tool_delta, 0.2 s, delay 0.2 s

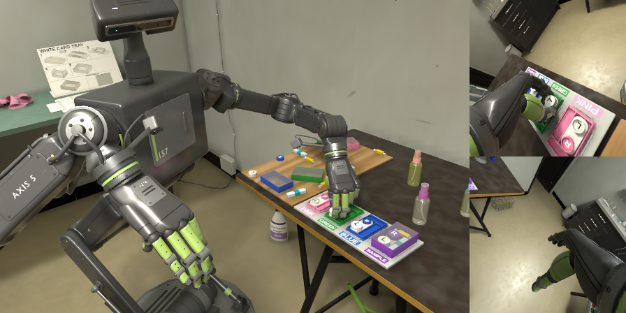R -120 371 429, 0 100 0, 85 0 -53, 96, tips 15 -12 123, 21 106 124, 4 106 125, -13 107 122, -28 104 102. L 224 587 826, 0 100 1, -8 -1 100, 20, tips 16 -29 124, 24 -65 125, 6 -64 124, -10 -41 57, -21 -41 52. Base. Camera 620, -4 44 90, 100 8 0

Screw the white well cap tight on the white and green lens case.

R500500500 L500499500501500543499t500501499i500498500m500499500r500500501l500501501 B500500500
